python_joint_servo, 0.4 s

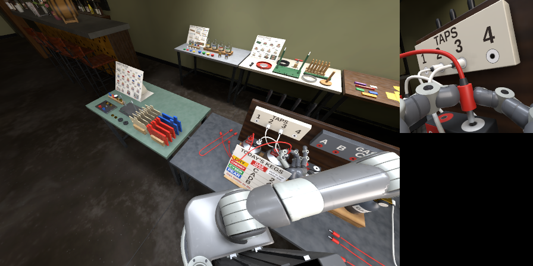R joints 90 64 1 118 45 139 -130, 321 -435 1017, 93 -15 32, -7 -96 -25, 13, tips 0 -19 157, 30 95 176, 0 17 159, -30 103 173. Torso joints 805. Base. Camera 15 142 1669, 62 -12 -77, -19 -98 0
arm.servo_j([1.576, 1.123, 0.011, 2.052, 0.792, 2.426, -2.265])
arm.gripper.move(0.013)
arm.move_thumb(0.000, -0.019, 0.157)
arm.move_index(0.030, 0.095, 0.176)
arm.move_middle(0.000, 0.017, 0.159)
arm.move_ring(-0.030, 0.103, 0.173)
torso.move(0.805)
base.move(0.000, 0.000, 0.000)

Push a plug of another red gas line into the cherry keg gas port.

arm.servo_j([1.572, 1.152, 0.010, 2.032, 0.776, 2.448, -2.282])
arm.gripper.move(0.000)
arm.move_thumb(0.000, -0.005, 0.149)
arm.move_index(0.030, 0.094, 0.176)
arm.move_middle(0.000, -0.004, 0.147)
arm.move_ring(-0.030, 0.098, 0.175)
torso.move(0.804)
